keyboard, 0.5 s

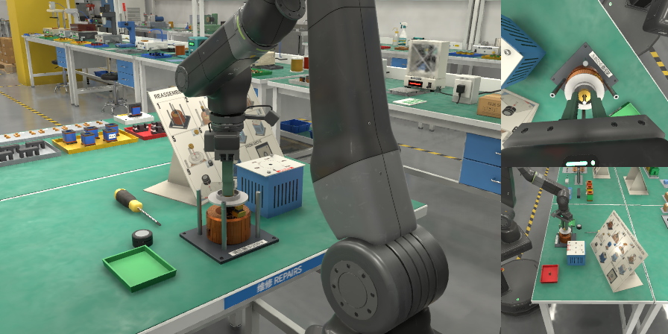R -43 351 903, 0 100 0, 2 0 -100, 22. Base. Camera 469, 0 32 95, 100 -1 0

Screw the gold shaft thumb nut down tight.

> e36 x22
